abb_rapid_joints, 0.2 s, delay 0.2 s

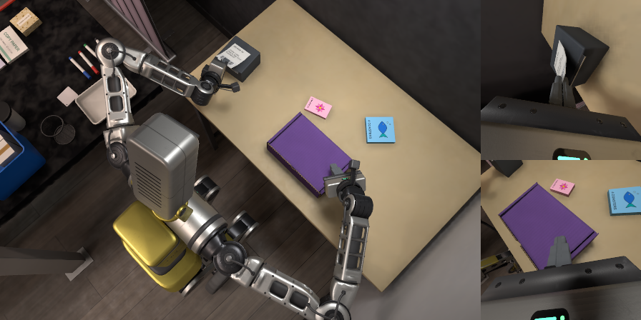R joints 94 79 -83 110 -67 58 -26, 465 -257 123, 41 57 -71, 81 -58 0, 0. L joints 122 50 -125 127 -139 84 8, 506 265 115, 78 36 -51, -53 -3 -85, 0. Torso joints 241. Base. Camera 95 -302 1264, 16 23 -96, 69 -72 -6
T_ROB_R: MoveAbsJ [93.9,78.6,-83.4,110.1,-67.2,58.3,-26.1], vmax, fine, tool0;
T_ROB_R: g_MoveTo 0.0;
T_ROB_L: MoveAbsJ [121.9,49.7,-124.9,127.4,-138.9,83.9,7.8], vmax, fine, tool0;
T_ROB_L: g_MoveTo 0.1;
Set_torso [240.7];
Set_base [0.0,0.0,0.0];

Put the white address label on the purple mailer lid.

T_ROB_R: MoveAbsJ [93.9,78.5,-83.4,110.1,-67.2,58.4,-26.1], vmax, fine, tool0;
T_ROB_L: MoveAbsJ [129.1,49.2,-120.5,124.5,-129.4,81.9,-1.2], vmax, fine, tool0;
T_ROB_L: g_MoveTo 0.0;
